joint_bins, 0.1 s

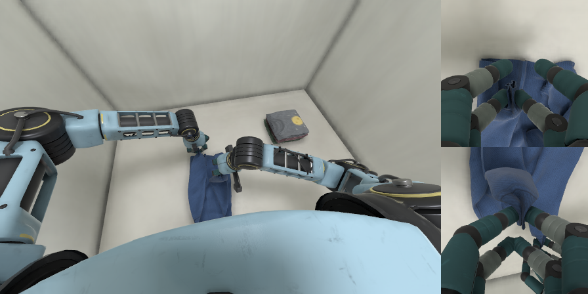R joints 22 39 -58 139 30 -92 -19, 324 -58 956, 27 24 -93, -7 97 23, 0, tips 18 -1 131, 19 15 131, -19 4 131, -19 -5 132. L joints 84 19 -112 94 -108 61 -8, 461 20 903, 17 -7 -98, 0 -100 7, 20, tips 19 27 131, 19 -10 131, -19 -11 133, -19 5 132. Torso joints 796. Base. Camera 119 -13 1479, 49 -10 -87, -19 -98 0

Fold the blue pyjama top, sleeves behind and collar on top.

128 128 128 128 128 128 128 0 128 128 128 128 128 128 128 128 128 128 128 128 125 128 127 124 126 124 126 45 128 128 128 128 128 128 128 128 128 128 128 128 128 128 128 128
